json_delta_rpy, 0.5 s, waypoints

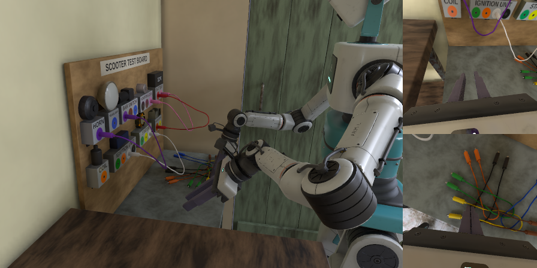R 519 -115 758, 28 13 -95, 42 -91 0, 1. L 479 259 855, 73 1 -69, 17 -97 17, 26. Base. Camera 211 958 1320, 31 -89 -33, -94 -33 3

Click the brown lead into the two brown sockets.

{"right": {"position": {"x": -3.1, "y": 18.6, "z": 23.3}, "rotation": {"roll": 0.1, "pitch": 0.2, "yaw": 0.0}, "grip": 0.00}, "left": {"position": {"x": 0.0, "y": 0.0, "z": 0.2}}, "base": {"forward": 0.2, "left": 0.1, "turn_left": 0.0}}
